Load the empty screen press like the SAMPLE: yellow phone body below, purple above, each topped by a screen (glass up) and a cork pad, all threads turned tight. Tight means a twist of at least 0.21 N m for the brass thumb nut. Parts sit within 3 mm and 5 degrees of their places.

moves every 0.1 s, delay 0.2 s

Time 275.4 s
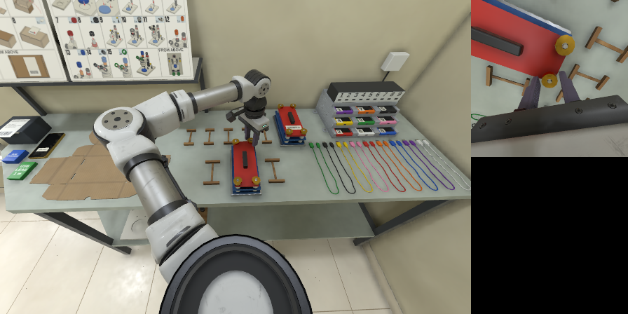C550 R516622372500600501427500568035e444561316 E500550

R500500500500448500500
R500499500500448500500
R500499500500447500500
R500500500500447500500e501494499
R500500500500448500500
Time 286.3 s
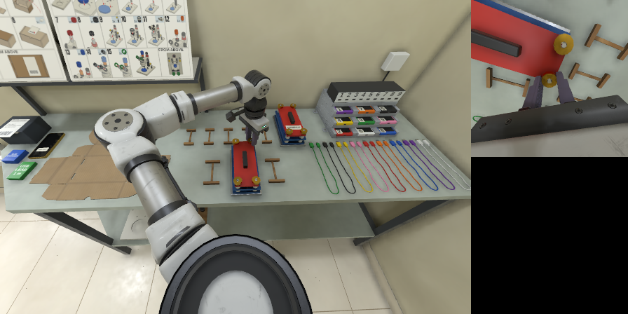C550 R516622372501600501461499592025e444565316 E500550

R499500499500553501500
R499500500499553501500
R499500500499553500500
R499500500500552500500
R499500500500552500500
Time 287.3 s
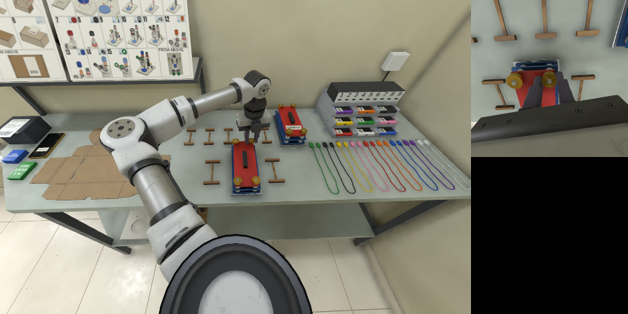C550 R516622372501600501600499501025e444569317 E500550

R500500500500549500510
R500500500500532500500
R500499500500512500500
hold
hold
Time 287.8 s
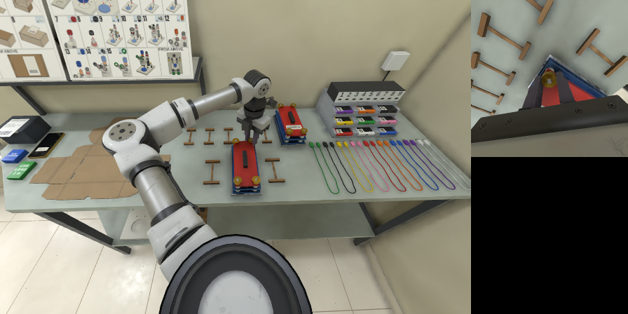C550 R516622372501600501572500431025e444571317 E500550

hold
hold
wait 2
R500501500500479500500
R500501500500457500500
R500500500500448500500
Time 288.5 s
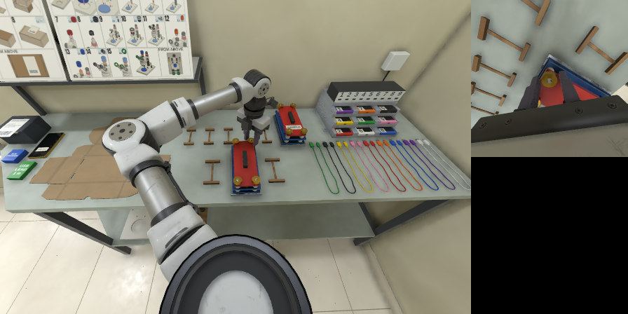C550 R516622372501600501580500440035e444570317 E500550

R500499500500448500500
R500500500500448500500
R500500500500447500500e500498500
R500500500500447500500
R500500500500448500500
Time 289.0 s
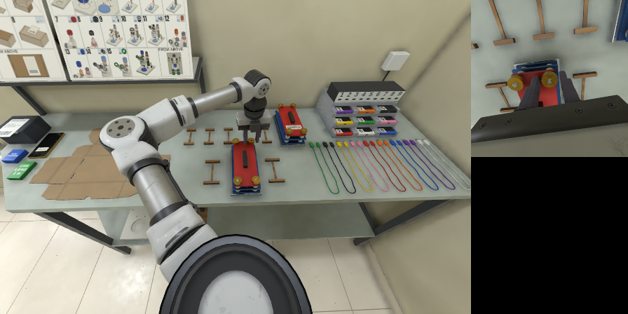C550 R516622372500600501595499532035e444568317 E500550

R500500500500448500500
R500500500500447500500
R500500500500447500500
R500500500500448500500
R500500500500448500500e499498499
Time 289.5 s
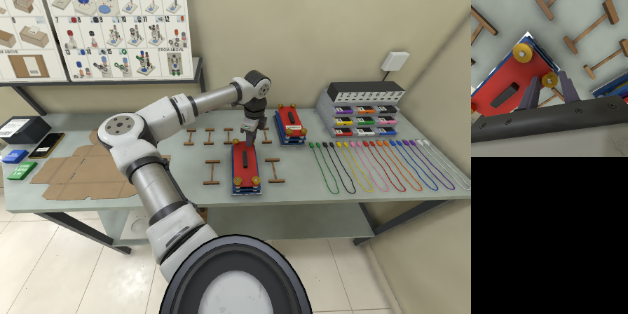C550 R516622372500600501526499597035e444566317 E500550

R500500500500448500500
R500500500500447500500
R500500500500447500500
R500500500500448500500
R500500500500448500500
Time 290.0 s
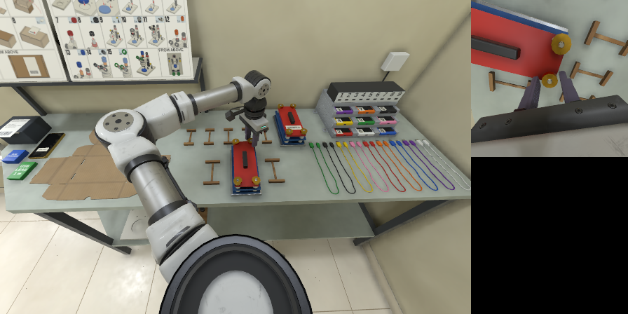C550 R516622372500600500434500575035e444563316 E500550

R500500500500448500500
R500500500501451500500
R500500500501469500500
R500500500500489500500
hold
